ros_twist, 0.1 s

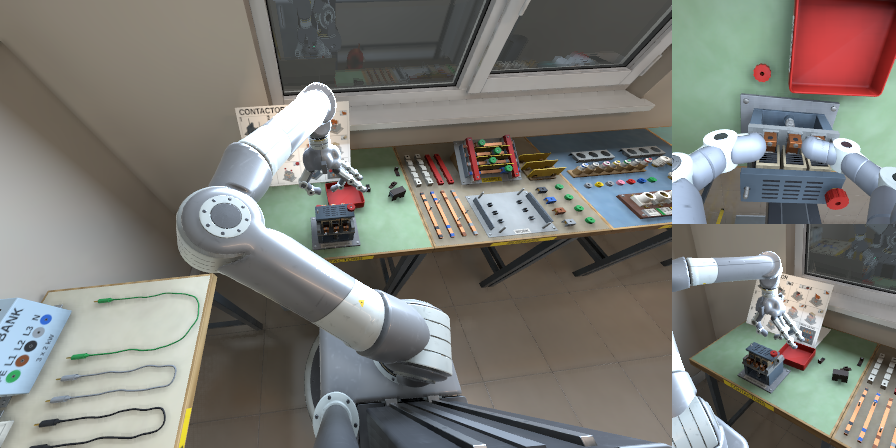R 533 154 133, -11 -6 -99, 12 -99 5, 31, tips 0 -28 158, 30 124 157, 0 26 160, -30 123 159. Base. Head -3 56. Camera 11 152 702, 56 -3 -83, -6 -100 0

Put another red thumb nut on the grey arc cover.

twist: {linear: {x: 0.059, y: 0.070, z: -0.112}, angular: {x: -0.11, y: 0.09, z: 1.80}}
gripper: {position: 0.030}
thumb: {thumb_x: 0.000, thumb_y: 0.000, thumb_z: 0.000}
index: {index_x: 0.000, index_y: 0.000, index_z: 0.000}
middle: {middle_x: 0.000, middle_y: 0.000, middle_z: 0.000}
ring: {ring_x: 0.000, ring_y: -0.010, ring_z: 0.003}
cmd_vel: {linear: {x: 0.000, y: 0.000}, angular: {z: 0.00}}
head: {pan: 0.00, tilt: 0.00}
